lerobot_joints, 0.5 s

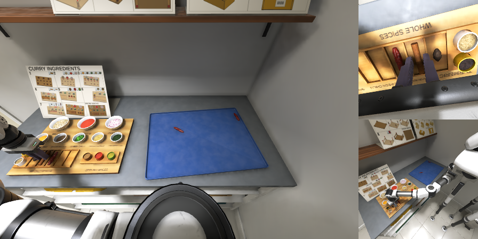R joints -91 93 99 50 83 86 40, 514 623 45, -1 0 -100, -2 100 0, 21. Torso joints 662. Base. Head 0 48. Camera 249 0 591, 67 0 -74, 0 -100 0
{"j1.pos": -90.6, "j2.pos": 92.7, "j3.pos": 98.6, "j4.pos": 49.7, "j5.pos": 82.6, "j6.pos": 85.9, "j7.pos": 40.1, "grip.pos": 19, "t1.pos": 661.5, "forward.pos": 0.0, "left.pos": 0.0, "turn_left.pos": 0.0, "pan.pos": 0.0, "tilt.pos": 47.9}

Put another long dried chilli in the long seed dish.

{"j1.pos": -94.2, "j2.pos": 96.2, "j3.pos": 97.0, "j4.pos": 60.0, "j5.pos": 81.0, "j6.pos": 87.3, "j7.pos": 30.4, "grip.pos": 29, "t1.pos": 661.5, "forward.pos": 0.0, "left.pos": 0.1, "turn_left.pos": 0.0, "pan.pos": -0.1, "tilt.pos": 47.9}
